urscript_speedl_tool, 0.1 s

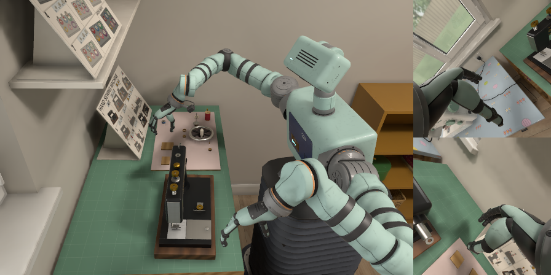R -144 739 1046, 1 100 -1, -97 0 -23, 48, tips 13 9 104, 20 69 105, 6 70 105. L 107 623 474, 0 100 0, 98 0 18, 81, tips 13 10 103, 18 -89 104, 3 -90 105. Base. Camera 966, 2 59 81, 100 -3 0

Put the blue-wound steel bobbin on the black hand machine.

speedl(in_tool([-0.216, 0.007, 0.102, 0.00, 0.01, 0.25]), a=5) # right
rq_move(102) # right
set_thumb([0.000, 0.000, 0.000]) # right
set_index([0.000, 0.000, 0.000]) # right
set_middle([0.000, 0.000, 0.000]) # right
speedl(in_tool([0.000, 0.000, 0.000, 0.00, 0.00, 0.00]), a=5) # left
rq_move(0) # left
set_thumb([0.000, 0.000, 0.000]) # left
set_index([0.000, 0.000, 0.000]) # left
set_middle([0.000, 0.000, 0.000]) # left
set_base([0.000, 0.000, 0.00])
